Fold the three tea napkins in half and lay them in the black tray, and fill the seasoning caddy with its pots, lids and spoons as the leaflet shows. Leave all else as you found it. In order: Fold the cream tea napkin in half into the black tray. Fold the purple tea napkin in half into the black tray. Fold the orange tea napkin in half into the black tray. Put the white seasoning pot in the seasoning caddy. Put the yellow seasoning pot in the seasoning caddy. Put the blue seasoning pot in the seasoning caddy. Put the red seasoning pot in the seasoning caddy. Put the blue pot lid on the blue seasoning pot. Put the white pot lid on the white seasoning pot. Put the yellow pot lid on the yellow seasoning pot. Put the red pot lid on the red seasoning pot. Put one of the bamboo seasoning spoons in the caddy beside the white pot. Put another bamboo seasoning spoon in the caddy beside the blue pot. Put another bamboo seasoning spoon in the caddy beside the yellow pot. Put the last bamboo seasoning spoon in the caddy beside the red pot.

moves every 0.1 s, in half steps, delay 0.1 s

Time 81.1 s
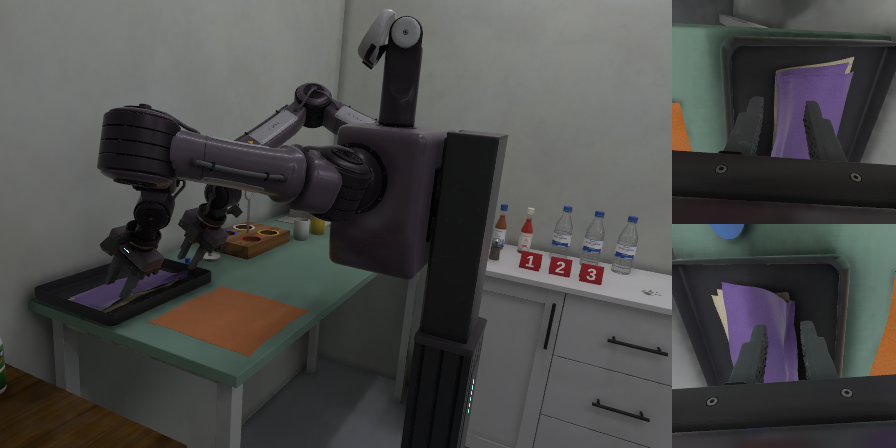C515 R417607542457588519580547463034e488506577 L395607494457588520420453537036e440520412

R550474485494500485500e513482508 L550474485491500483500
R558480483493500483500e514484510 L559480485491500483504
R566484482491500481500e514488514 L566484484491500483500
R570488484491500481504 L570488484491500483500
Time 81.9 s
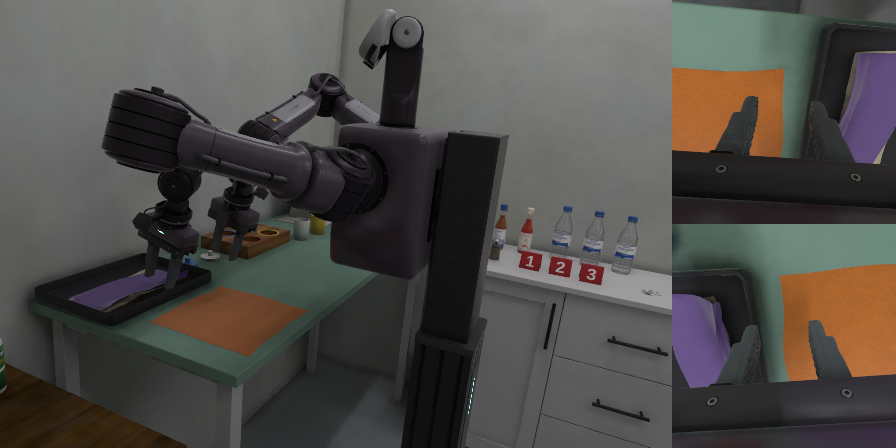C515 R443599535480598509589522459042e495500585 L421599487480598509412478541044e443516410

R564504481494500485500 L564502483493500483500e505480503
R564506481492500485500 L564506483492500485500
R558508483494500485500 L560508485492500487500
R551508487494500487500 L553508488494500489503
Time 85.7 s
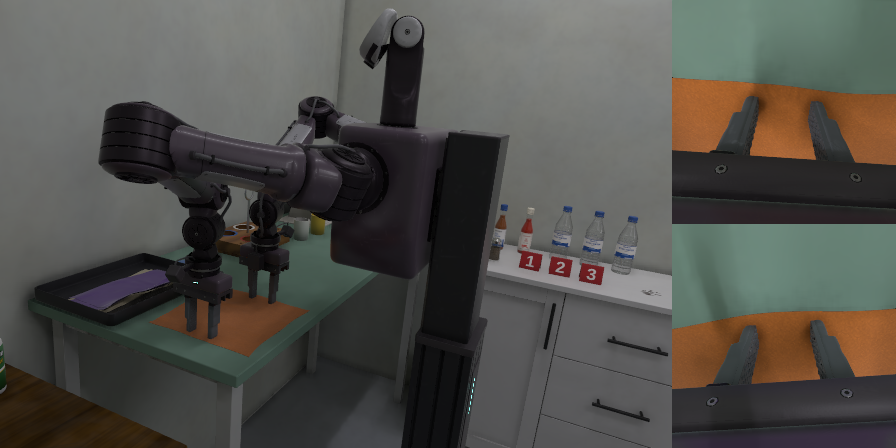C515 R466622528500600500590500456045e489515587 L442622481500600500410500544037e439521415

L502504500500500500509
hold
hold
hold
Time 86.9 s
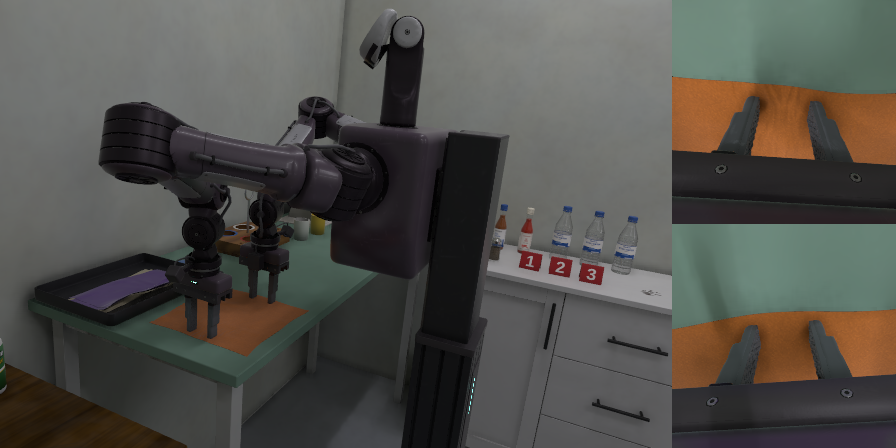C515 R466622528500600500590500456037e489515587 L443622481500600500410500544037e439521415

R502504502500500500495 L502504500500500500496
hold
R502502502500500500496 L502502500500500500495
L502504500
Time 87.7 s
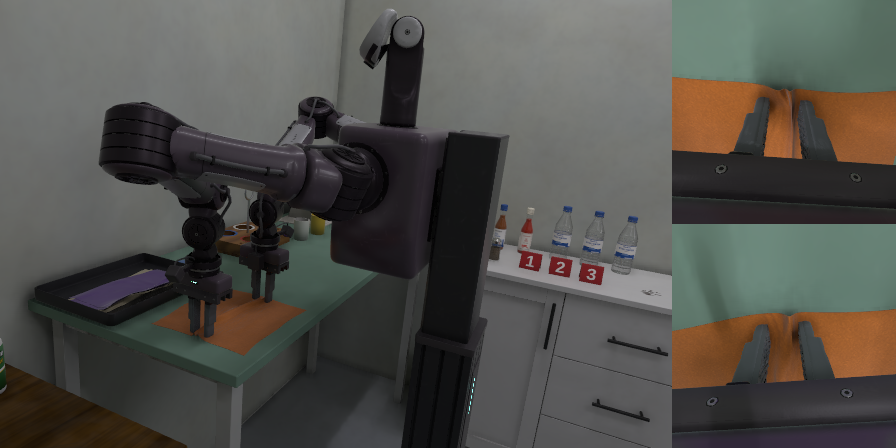C515 R466622528500600500590500456024e489515587 L443622481500600500410500544025e439521414

R502502502500500500495 L504502499500500500495
hold
R502502502500500500495 L502504500500500500496
hold
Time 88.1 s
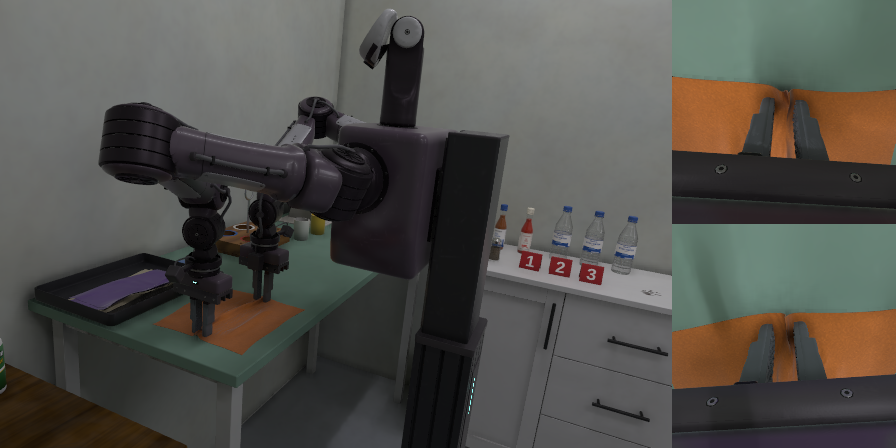C515 R466622528500600500590500456012e489515587 L443622481500600500410500545013e439521414

R504504501500500500497 L504504499500498500496
hold
R502502502500500500497 L502504500500500500497
hold
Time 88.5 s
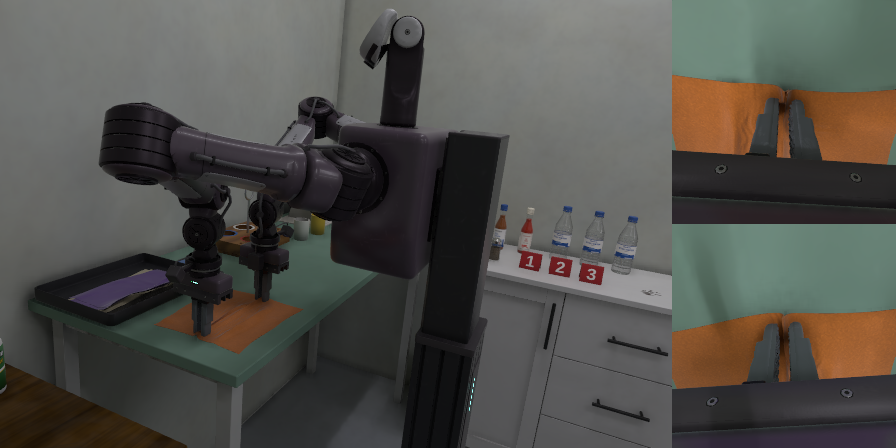C515 R466622528500600500590500456003e489515587 L443622481500600501410499544003e439521414

R502504502
hold
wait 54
R502494502 L502494500
R502482502 L502482498
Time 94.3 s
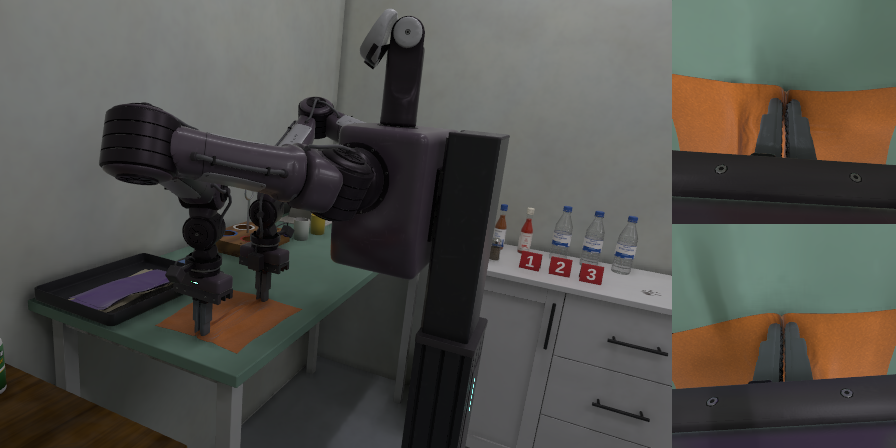C515 R466622528500600500590500456002e489515587 L443622481500600501410500544003e439521414

R503466504 L502464500498500500500
R505454503 L504454499
R504452501 L504450499
R502452502 L502452500
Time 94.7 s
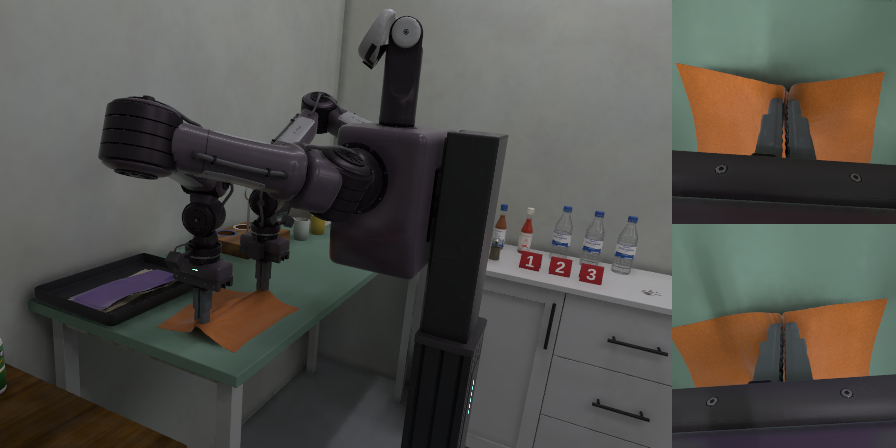C515 R466614528500600500590500456002e491512588 L443614480500600500410500544003e440519413

R500454502 L500454500
R501454504500500500500e517472506 L498456500
R499456504500500502500e517470504 L496454503500500502500e510478497
R495456505501500504500 L496454503501500504500e512468498
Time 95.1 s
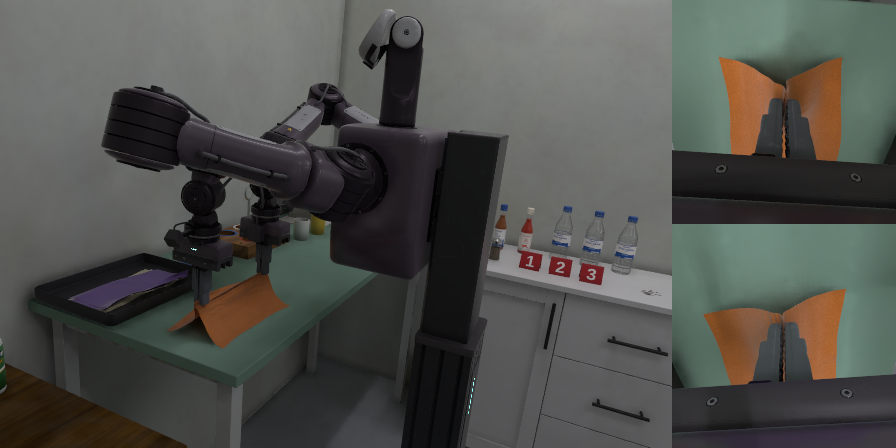C515 R466604528500600500590500456002e495506590 L442604481500600500410500544003e443516410

R491456505503500506500 L492456503501500504500e514464496
R487456508503498506500 L488458504501500504500e512474498
R483458509503498504500 L484456504501498506500e510480499
R481458509503498504500 L481456507503498506500e512476500
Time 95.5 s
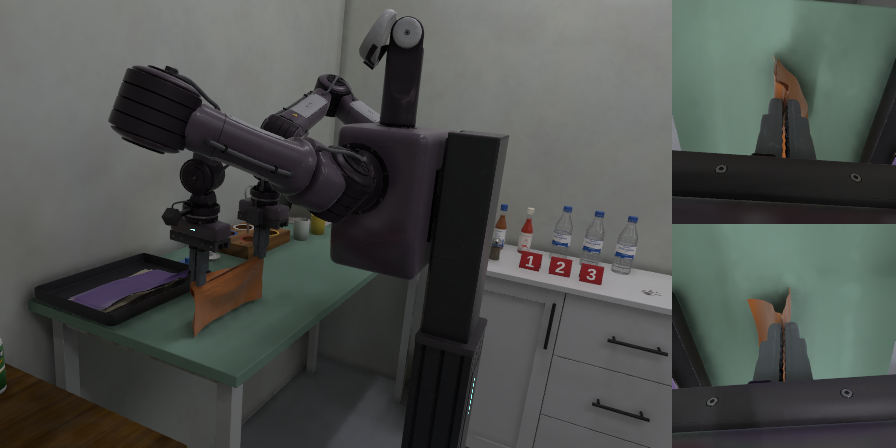C515 R463595529496600501590504456002e498500590 L440595481497600502410496544003e446509409

R477458509503498506500 L479458507503498506500e513470504
R475460510503500504500 L477460507e509474507
R475464512503500504500e512472486 L479462507501500504500e505482507
R479468509503498504500e515466482 L481468507501500506500e507480507
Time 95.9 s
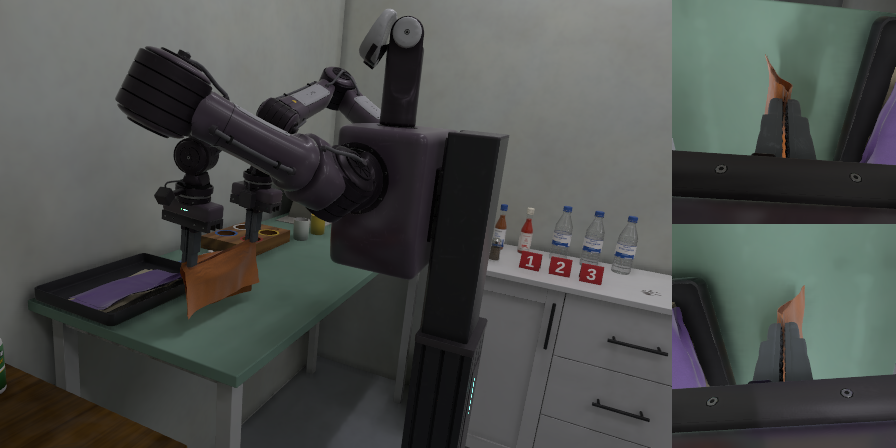C515 R457586531493600503590508457002e501495589 L434586483494600503410493543003e449504409

R485474506e510474484 L486476504e507478507
R491484505502500502500 L490482503500498502500e507482507
R497492505 Le503490506
hold
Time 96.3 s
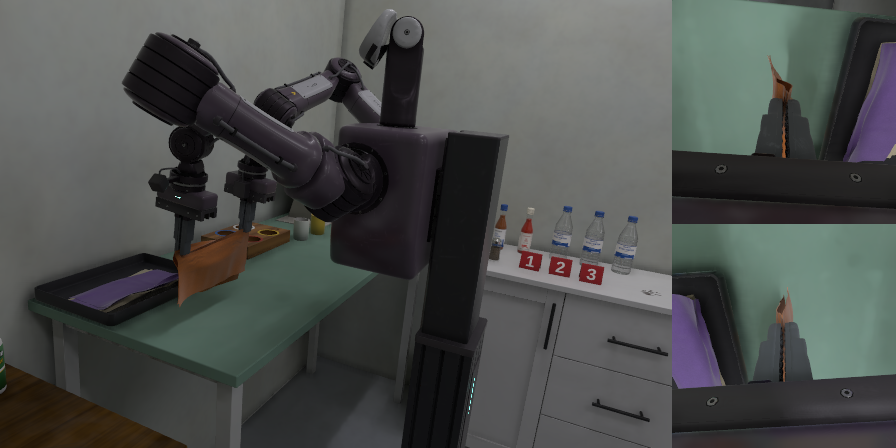C515 R453581532491600504590510458002e503490586 L431581484491600504410490542003e451500409

hold
hold
hold
hold
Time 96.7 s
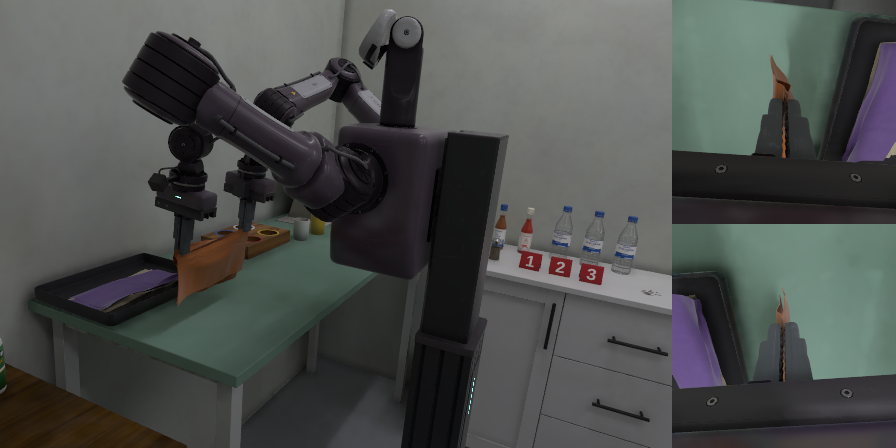C515 R453581532491600504590510458002e503490586 L431581484491600504410490542003e451499410

R489500508501500504500 L489498506501500504500
R473500512503500506500 L471498510501500506500
R456498519505500507500 L456498517503500510500
R443498523506500511500 L442498521504500512500
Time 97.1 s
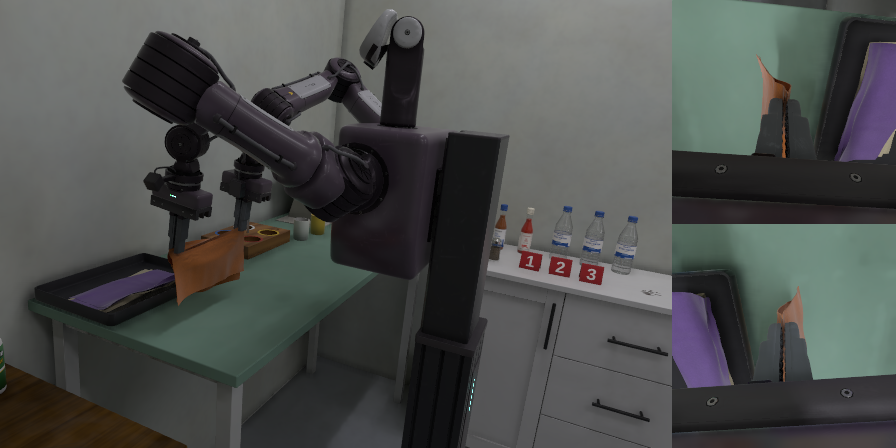C515 R449581534488599505590513458002e503490586 L427581486488599505410487542003e450499411

R439500523506500511500 L437498523506500511500
R439498525506500511500e487502482 L439498523506500513500e489494522
R437498525506500513500e487500482 L439498523504500514500e489492524
R439496525506500513500e485504482 L439496523504500514500e487496524
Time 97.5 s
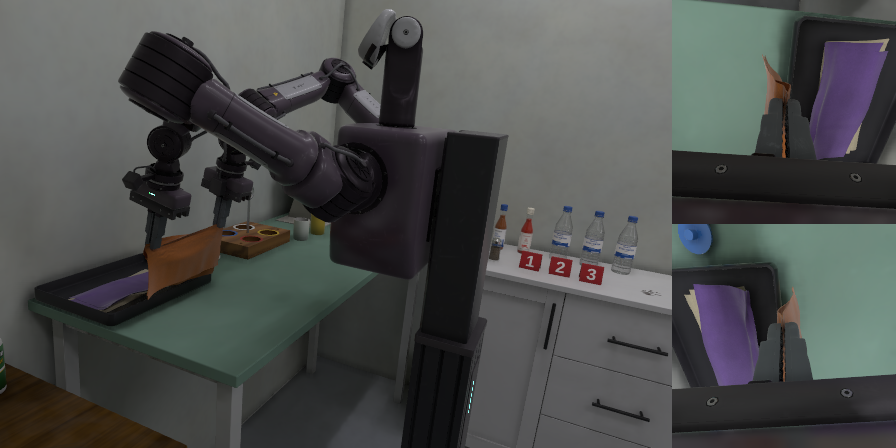C515 R435581538480598509588522459002e500490583 L413581490480598509412478541003e448499414

R439498525506500513500e483508482 L439498523506500513500e487502522
R439498525506500513500 L437498523506500513500e487502522
R437498525506500513500 L437498523506500513500e483508525
R439498525506500511500 L439496525506500513500e479520521
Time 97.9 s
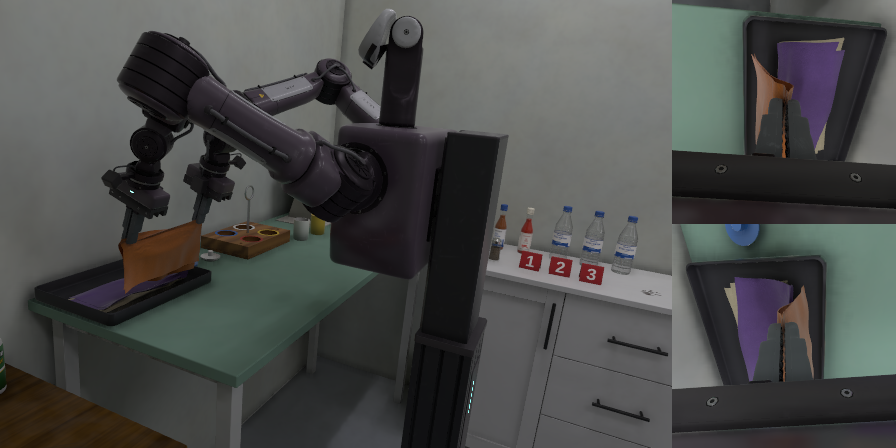C515 R421581543471595513586531460002e498491579 L399581496472595513414469540003e446499418

R439498525506500511500 L439498525504500512500e477520524
R441500525506500511500 L439500523504500512500e482512527
R441504525506500511500 L439502523506500511500e484508529
R441506525504500512500 L441504523506500511500
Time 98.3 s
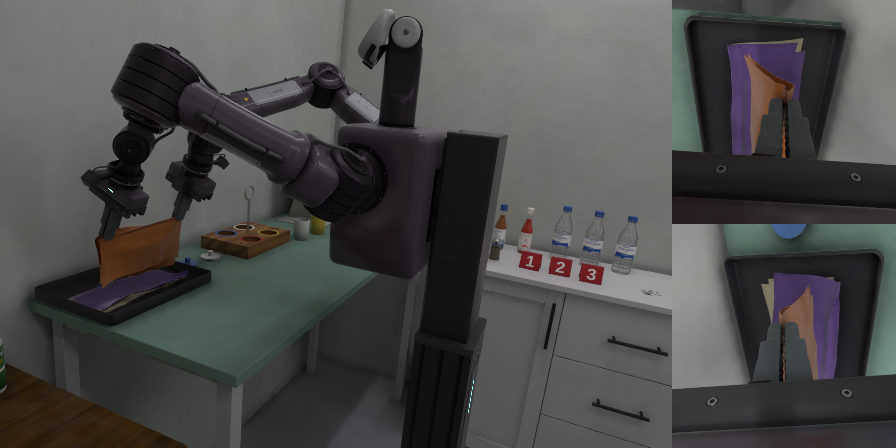C515 R407582549464592517583539461002e494494575 L385582501464592516417461539003e442502423

R441508525504500512500 L441508523504500512500
R441512525505500509500 L441512523503500510500
R447512524505500509500 L449512522503500510500
R454510519503500510500 L456510519503500510500
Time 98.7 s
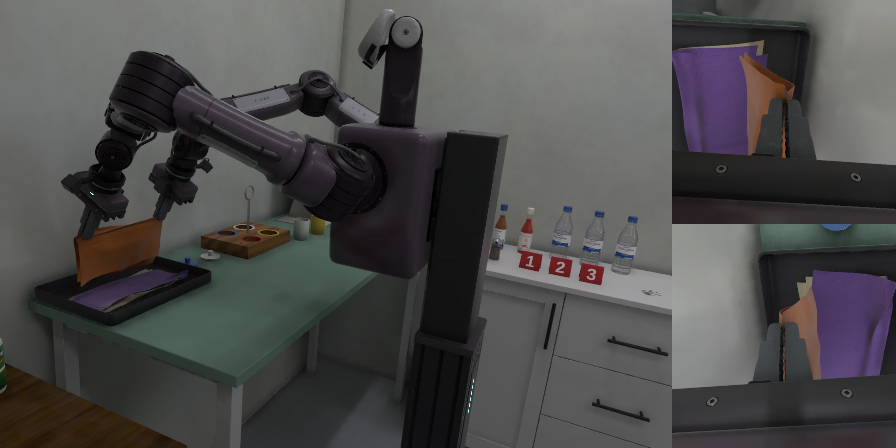C515 R394584554458589520580546462002e489499571 L372584506458589519420454538003e438504429

R468506515 L468506513
R479504511503500504500 L479502509503500504500
L491500505
R500500502
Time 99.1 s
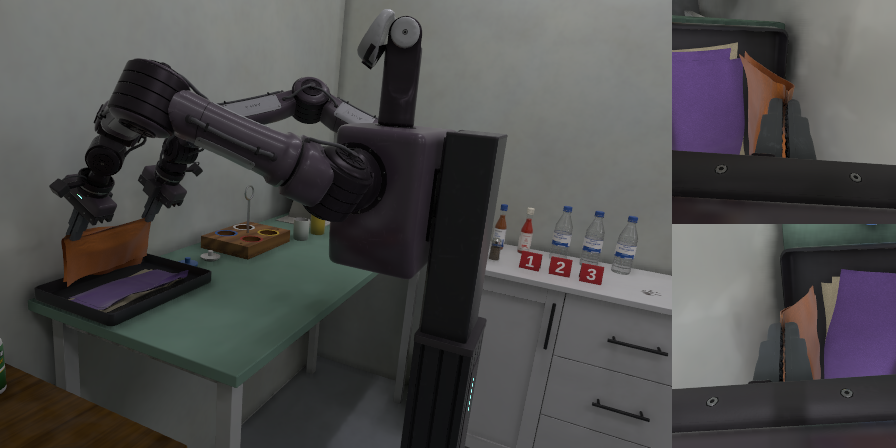C515 R387586556455587521579550464002e486504569 L365586508455587521422450537003e436507433

R502496502500500502500
hold
R505498503
hold
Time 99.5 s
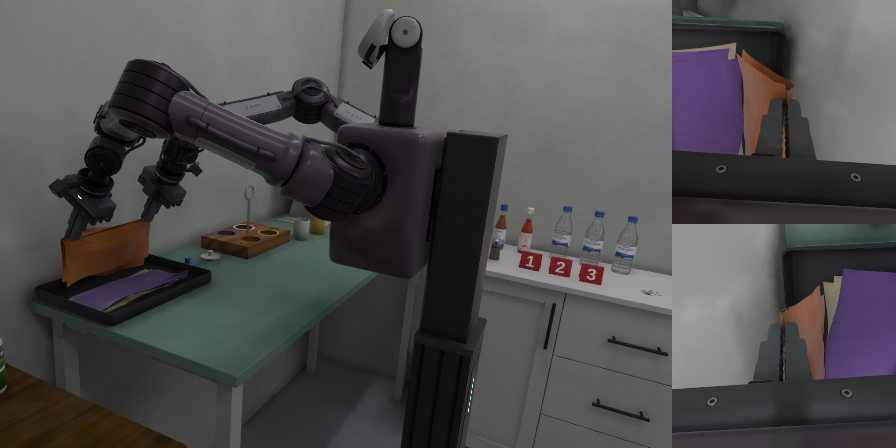C515 R387586556454586521578550464002e486504569 L365586508455587521422450537003e436507433

hold
hold
hold
hold
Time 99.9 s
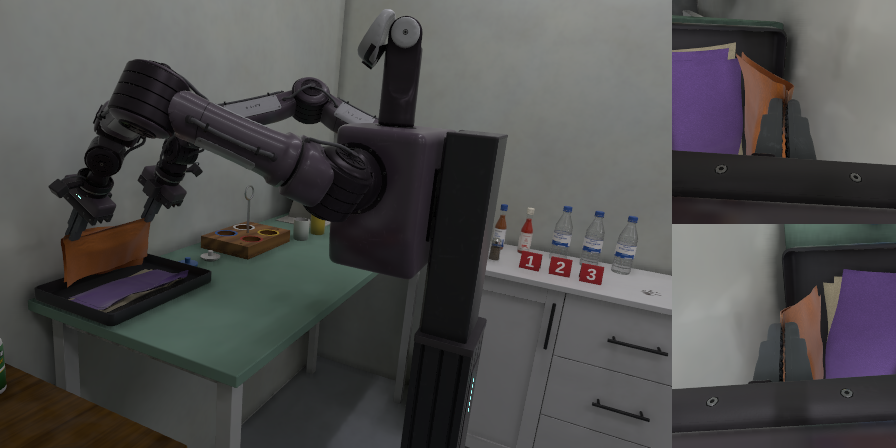C515 R387586556454586521578550464002e486504569 L365586509455587521422450537003e436507433

hold
hold
hold
R506504501 L506504499500498502500
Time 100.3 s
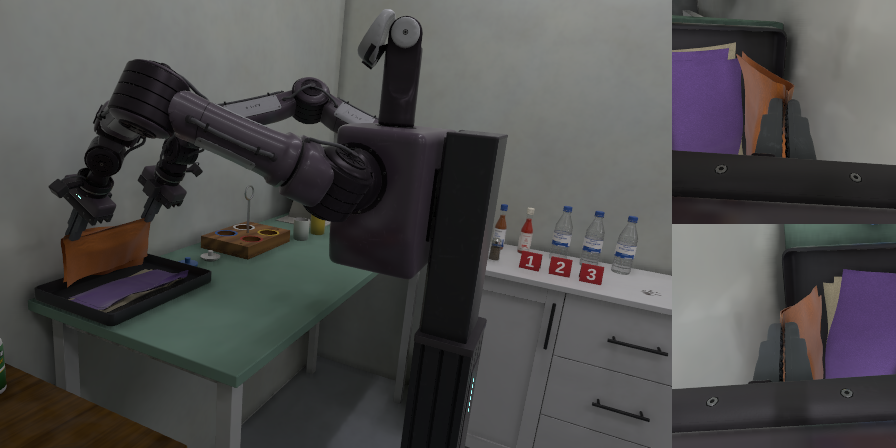C515 R387586556454586521578550464002e486504569 L365586509455587521422450537003e436507433

R508510503 L508510499
R512516502 L512516500
R516520500 L514520498e492522499
R518522497 L516522496e491528495
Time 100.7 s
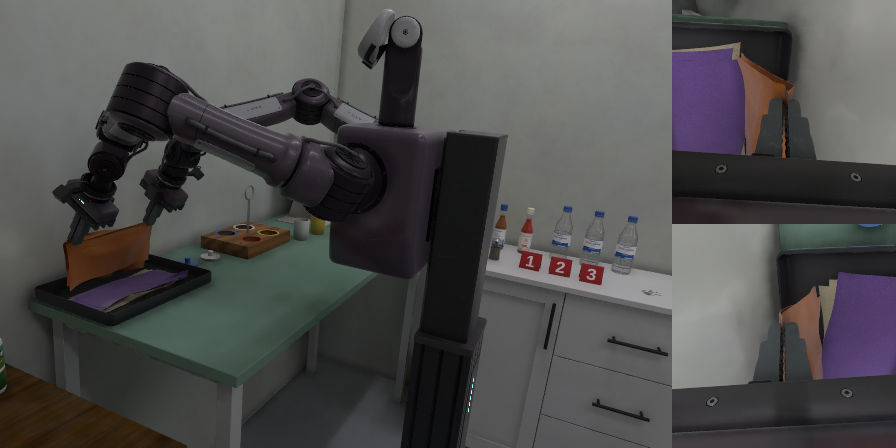C515 R388589556454586521578550464002e486505570 L366589508454586521422450536003e436508432

R518522495 L515522494e493524495
R518522495 L517522493
R520520495 L517520493
R520518495 L519518493
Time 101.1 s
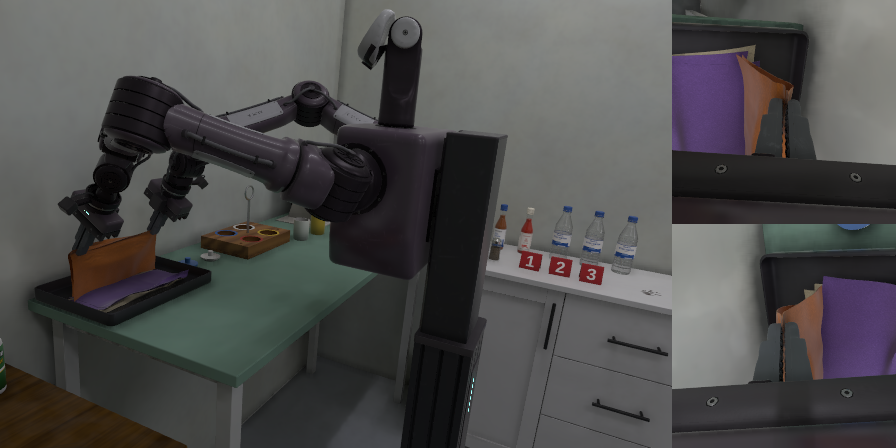C515 R391594555454586521578550464002e486506572 L369594507454586521422450536003e435512429

R519518493 L519518493
R521518493 L521518491
R521518493 L521516491
R523518493 L521516491
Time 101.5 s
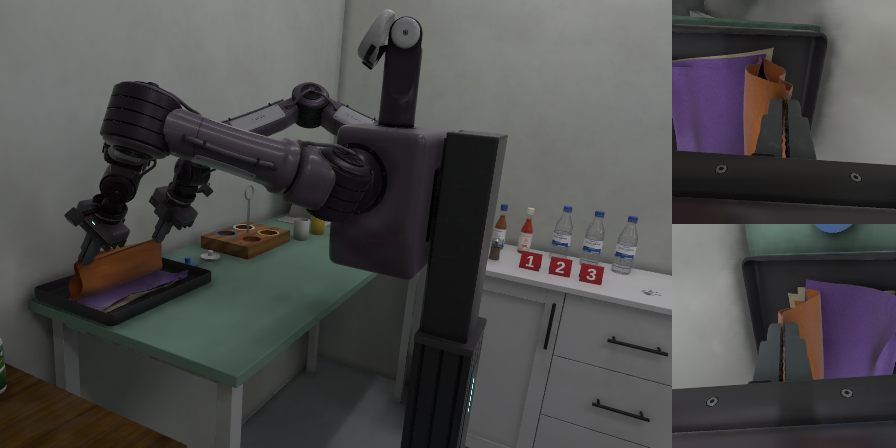C515 R395598553454586521578550464002e486507573 L373599505454586521422450536003e435514427

R523516493 L521516491
R523516493 L521516491
R521516493 L521516493
R521518493 L521518493
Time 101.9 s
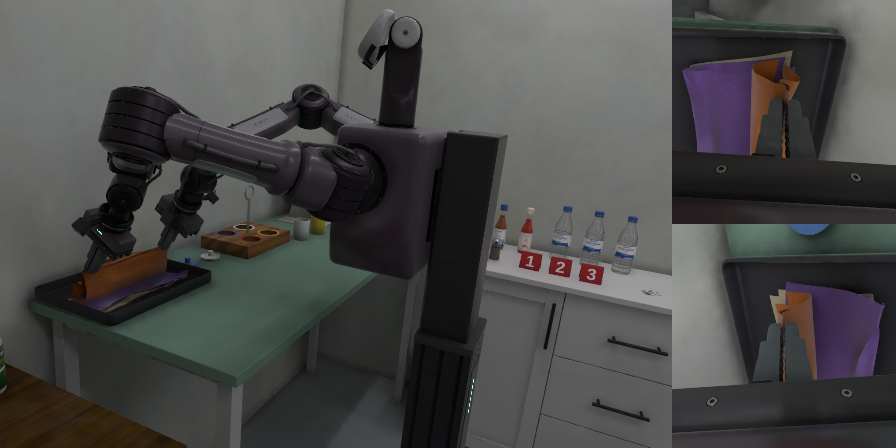C515 R399602551454586521578550464002e486508574 L377602503454586521422450536003e436516424

R521516493 L521516491
R523516493 L521516491
R523516493 L523516491
R523516493 L523516491
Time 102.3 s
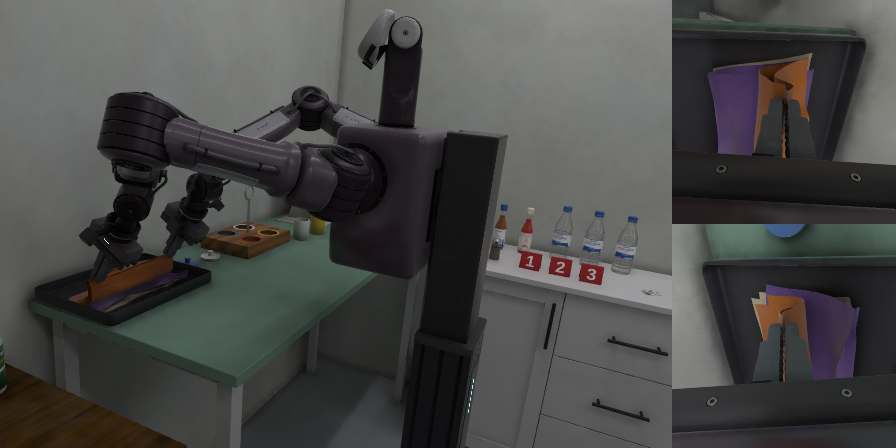C515 R403607549454586521578550464002e486509575 L381607502454586521422450536003e436518422

R521516493 L523516491
R521516493e495504495 L521516491e499518492
R523518493 L521516493e499520492
R521516493 L521516491e499518494
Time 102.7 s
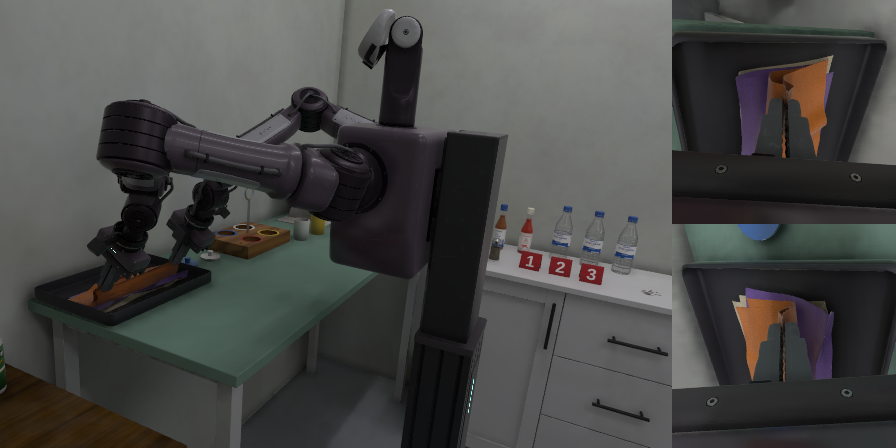C515 R408610548454586521578550464002e486510576 L385610500454586521422450536003e437520419

R523516493 L521514493e499512496
R520514495 L519514493
R518512495 L517512493
R514508496 L511508494
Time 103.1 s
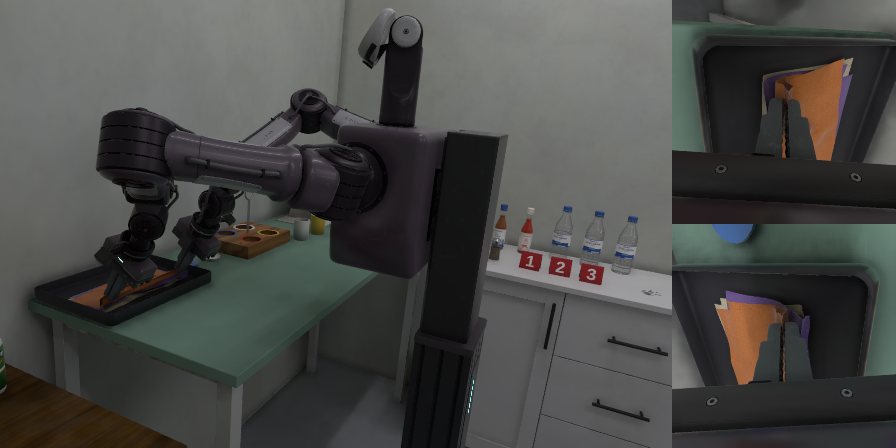C515 R412614546454586521578550464002e485511576 L389614498454586521422450536003e437523417

R510506497 L510506497
hold
R506500501
R504498501
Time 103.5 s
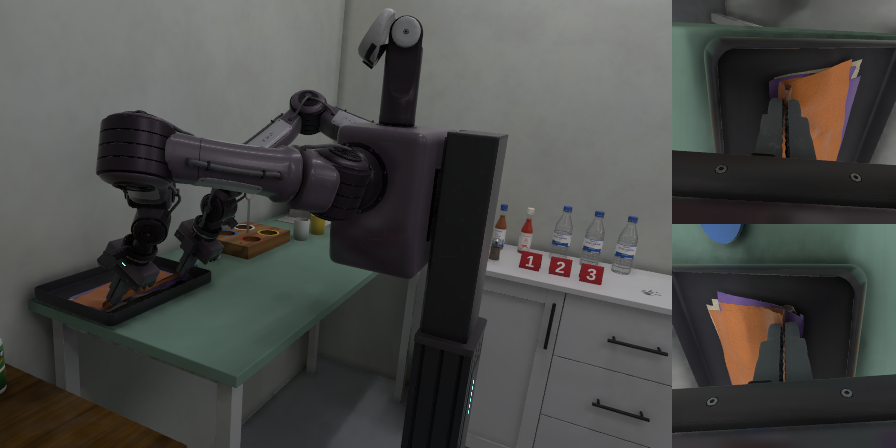C515 R413615545454586521578550464002e485512576 L391616497454586521422450536003e438524416

hold
hold
R504494499500502500512 L504492499500500500512
R506490499500502500527 L506488497500500500526
R508488499500500500500 L508486497
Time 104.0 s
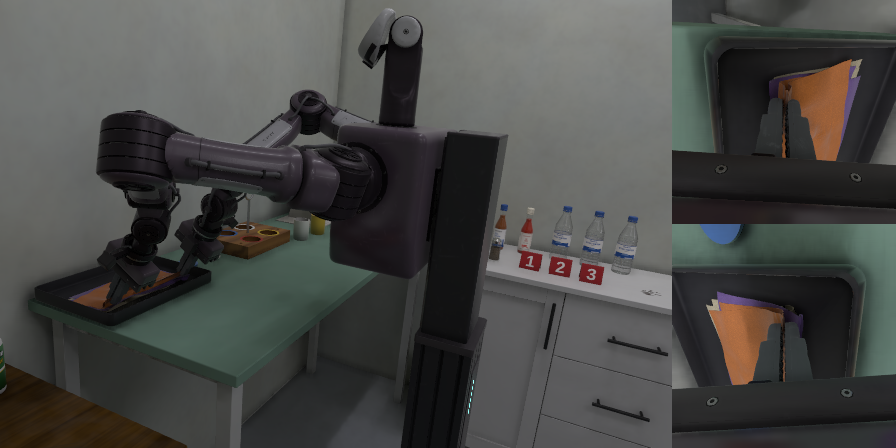C515 R413615545455586521578550463002e485511576 L391615497454586521422450536003e438523416

R510488499 L510488499
L508492499
hold
hold
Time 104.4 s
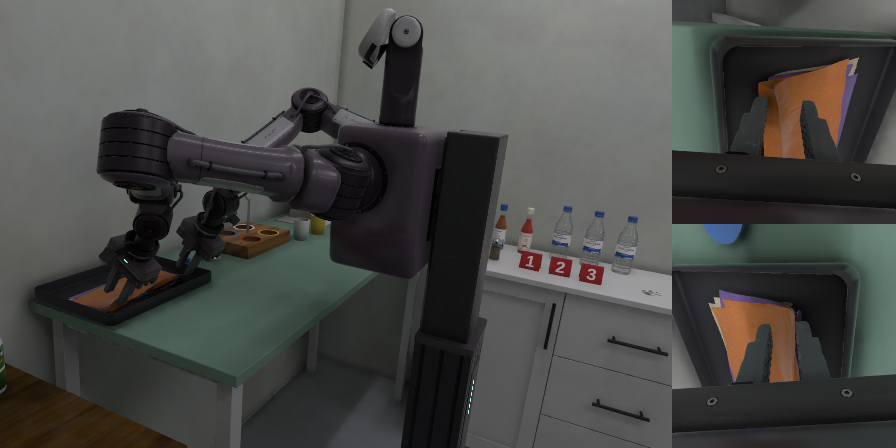C515 R414613545455587521578550463020e486510576 L392613496454586521422450536029e439523414

R502498500
hold
hold
hold
R510488497 L510488499
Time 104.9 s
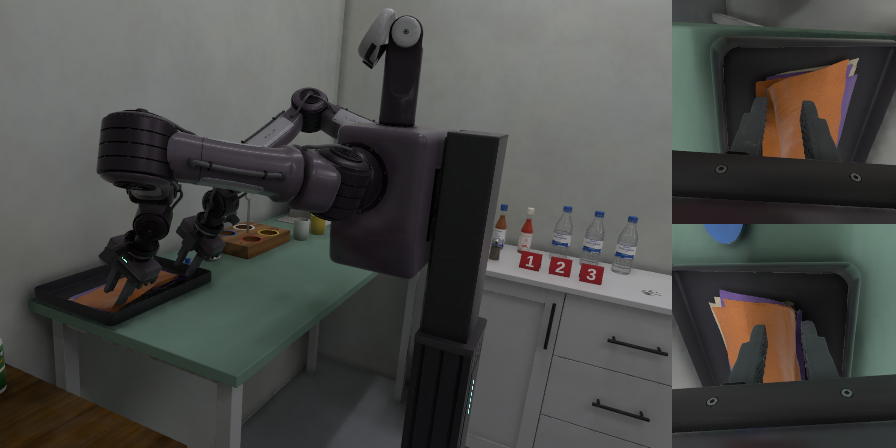C515 R414613544455587521578550463029e486510576 L392613496454586521422450536029e439523414

R517474493500500500504 L518474495498500498505
R529458490500500498500 L525458492
R534448487499498496508e517466504 L533448489497500496508
R534450487499494494500e519466503 L536448487495504497500
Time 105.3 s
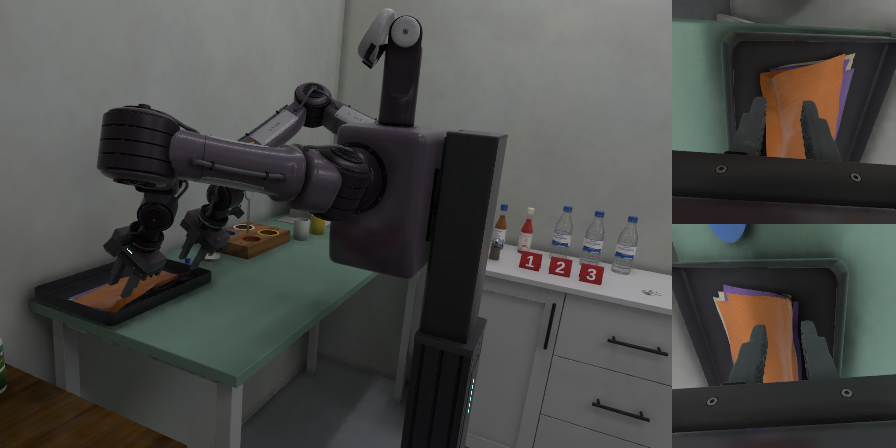C515 R418607543455587521579549463029e487507577 L396607495455587520421451537036e440521412

R533456491503490493511 L536454485493510497504e514480486
R534464499507484495500 L536462485490518499500
R535468503511476494504 L538466484486524502504
R538472509513474494500 L538470484486526504500
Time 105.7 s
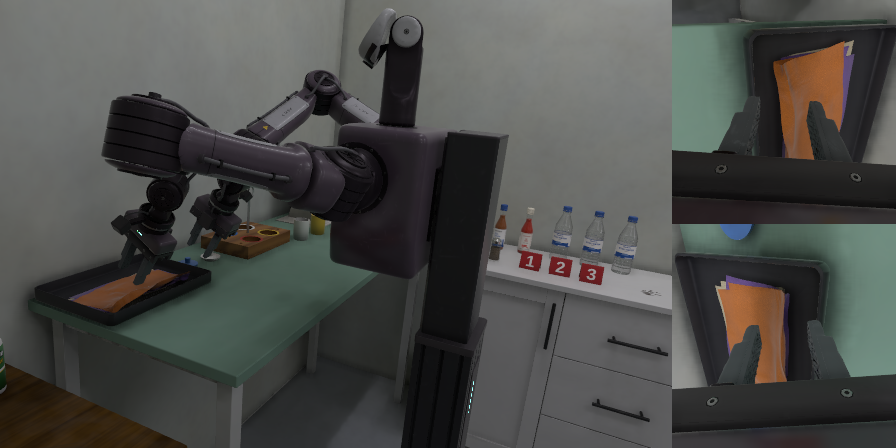C515 R425598541457588520584547473044e492499578 L403598491458589519425454548045e444518408

R538474513513474494504 L538470484486528504504
R537478515513474494500 L536474485486526504500
R533482517513472494503 L532478487486526504503
R527488520513472494500 L529484490486526504500
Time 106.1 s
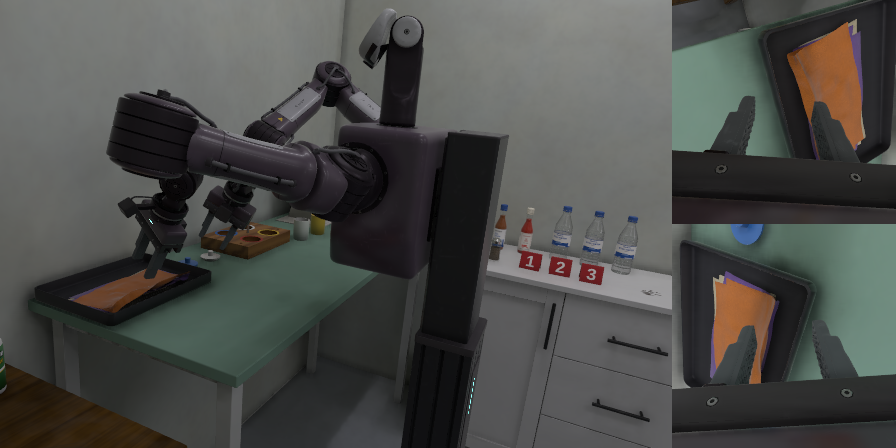C515 R433593544457588520589545496051e498493581 L411592488459589519438458566052e447517404

R524492523513474494503 L525484490486528504500
R522494523513474494500e520484509 L523486491487528506500
R521496521513474494503e519486507 L521486493487526506505
R519494521513474494500e520490509 L521486493487526506500
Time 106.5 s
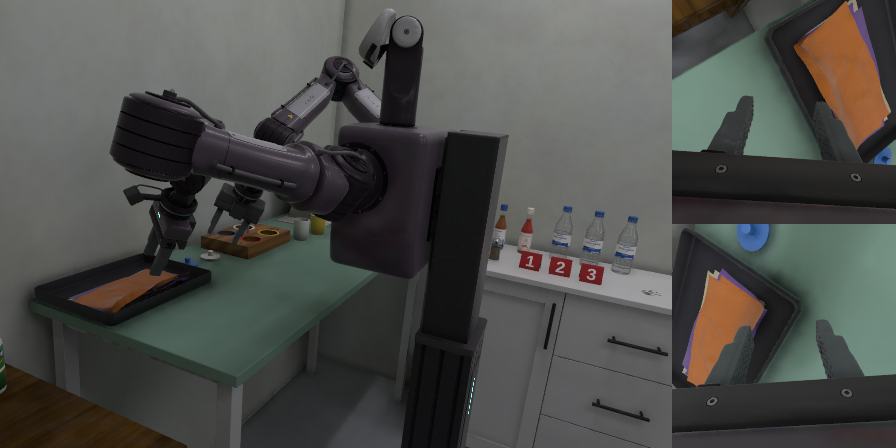C515 R437591548457588520590540519057e503489584 L416589486460590518455463582057e449516401

R520496523513474494503e518490512 L519486493489526506503e509494493
R520494523514474496500 L519486493489526506500
R521496521514474496500 L519488493487526508503
R520496523513474494500 L519488493487528508500
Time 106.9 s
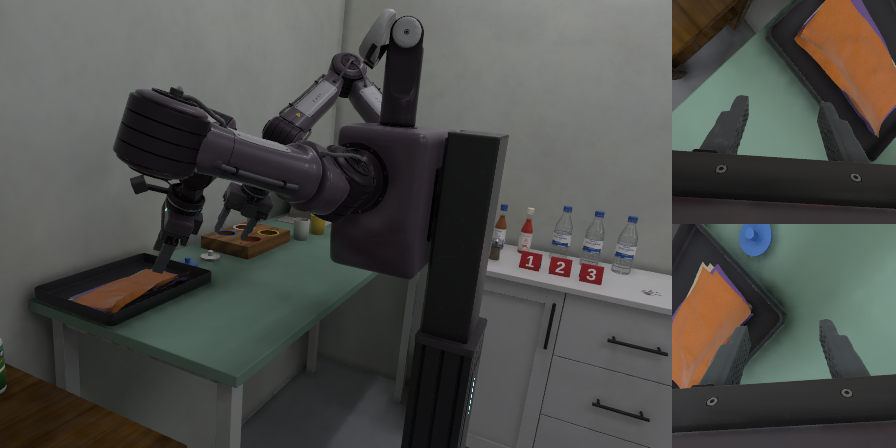C515 R441590553456588521585533541060e507486587 L420586484459590518474470592063e451515399

R520496523513474494505 L517488493489528506503
R520496523513474494500 L517490493489526506500
R520496523514474496503 L518490495489526506500
R520498523514474496500 L516490496487526506500
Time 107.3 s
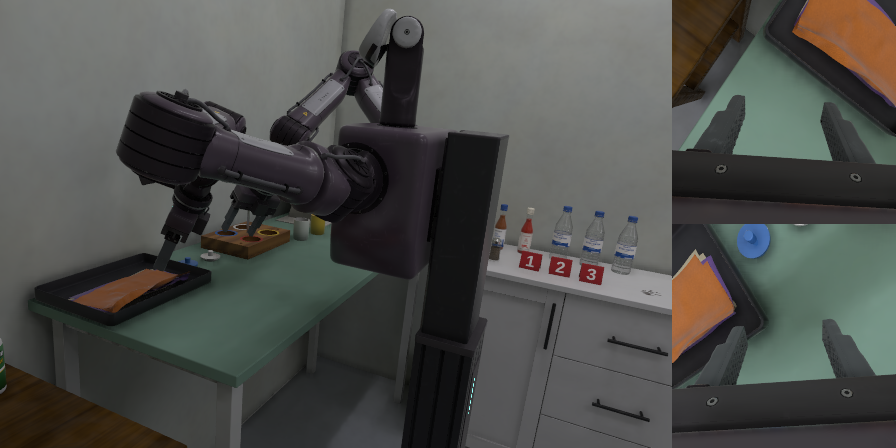C515 R445590558456587521576524560068e512485590 L423584482459589518495478597066e453516397

R520498525513474494503 L514490496487526508505
R518496526513474494500 L512492496489528508500
R520498523513474494503e518514530 L510494499489528506503
R517498522512476496500e516524538 L510494499489524506500e494518501
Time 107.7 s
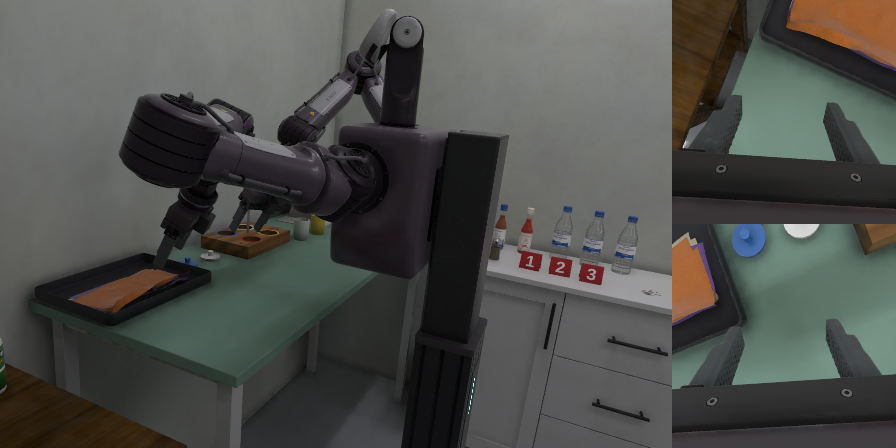C515 R449589563455587521563514576074e517484593 L425582481458589519517487598074e454517396

R515498522512478496500e515524536 L506494499489522506500e488524504
R515498522512480496500e515526534 L504498499488522504500
R515498520512480496503e517528534 L502498500492516503503
R514498516510484497500e514522526 L502496502496508503500
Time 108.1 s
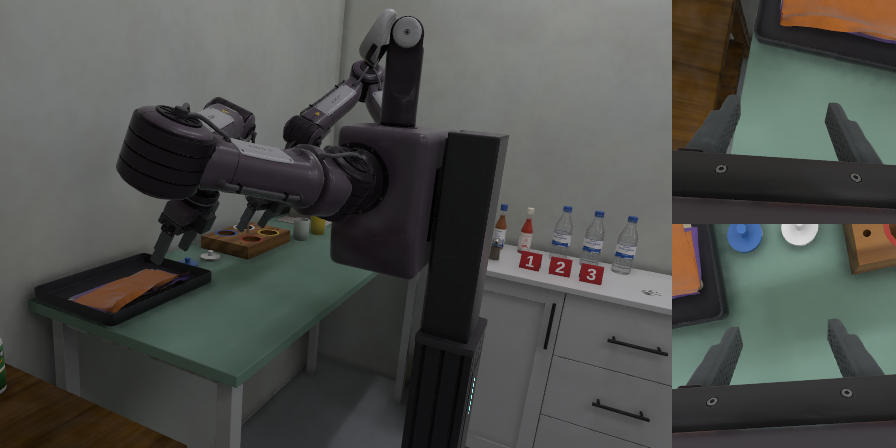C515 R452589568455587521549505587077e521489602 L426582481458589519534496594077e453520396

R512500512506488497500e510510515 L502498502496506503500
R507500507504492497500e505504507 L502498500498506502500
Re500502502
hold
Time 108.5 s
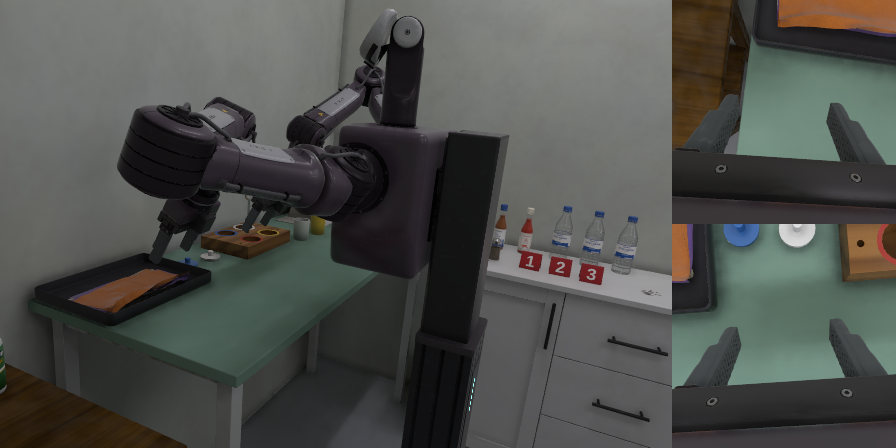C515 R453589570455587521542500591077e524491606 L426582481458589519538498592077e454520395

hold
L503498504500500500497
L498502514498500498500
L490506528497502496500e479468533
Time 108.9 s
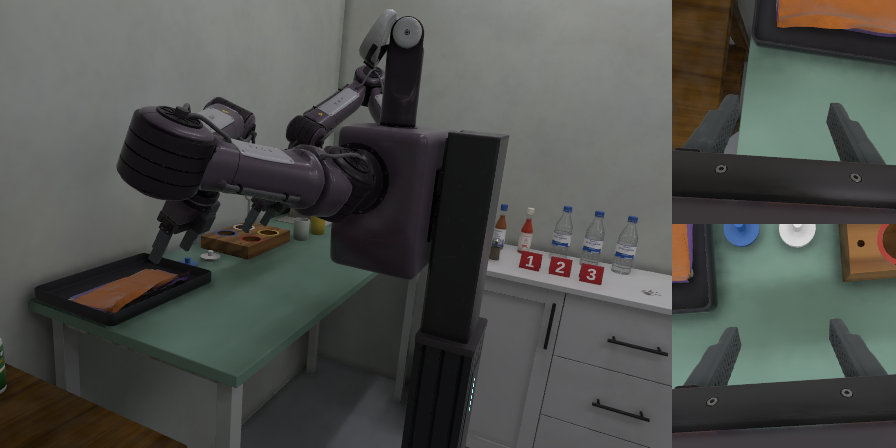C515 R453589570455587521542500591077e524491605 L426582481458589519538498592077e454520395

L480510545497502496494e473448548
L474512556497502494488e465450564
L472516561497502494500
L472518561497502494494
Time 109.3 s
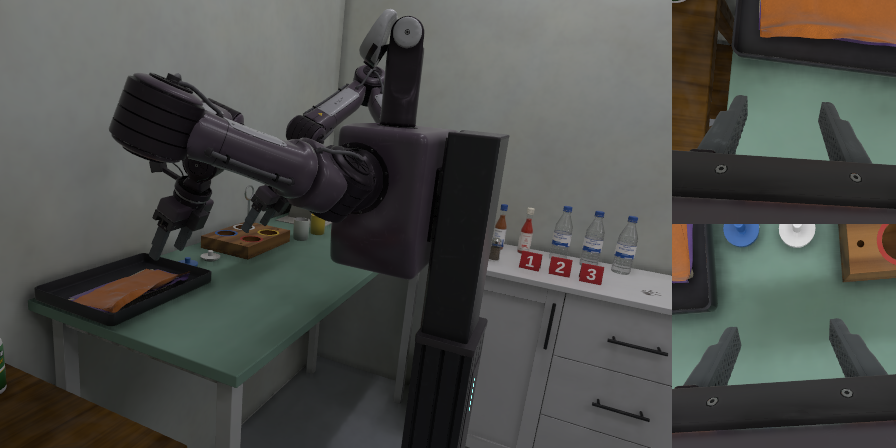C515 R453589570455587521542500591077e524491605 L421584492462591518540499592062e448511406

L472518559497502494500
L472518559497502494494
L474520558497502494500
L474522558497502494493
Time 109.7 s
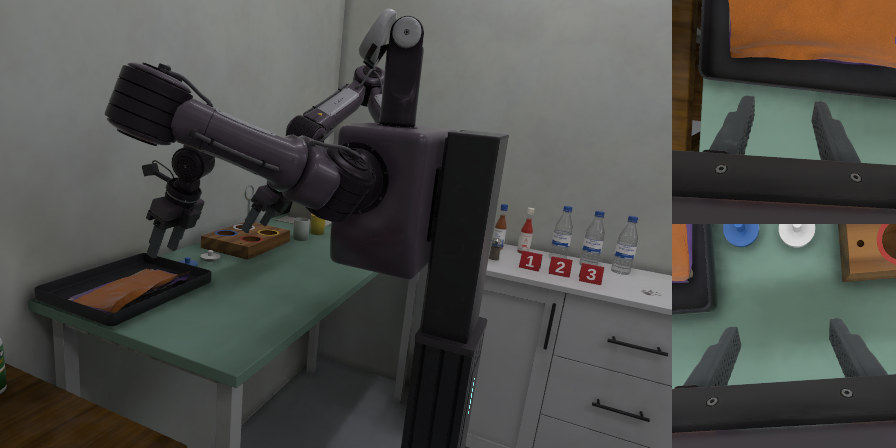C515 R453589570455587521542500591077e524491605 L415588503466593516541499591050e440508421

L474522558497502496500
R502498500 L476522556497502496494e484498571
L476524556497502494500
L476524556497500494494
